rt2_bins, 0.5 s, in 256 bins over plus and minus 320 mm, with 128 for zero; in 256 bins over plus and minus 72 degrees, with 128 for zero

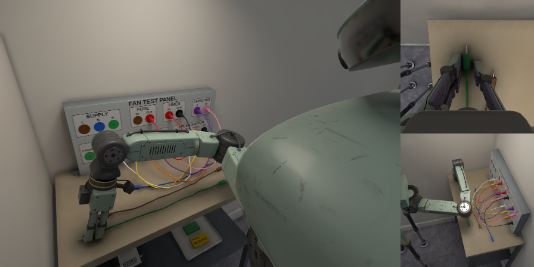R 580 291 25, -1 29 -96, 100 2 0, 22. Base. Camera 122 272 529, 74 -49 -46, -52 -85 7

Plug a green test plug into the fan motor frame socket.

0 128 128 128 128 128 129 254 128 128 128
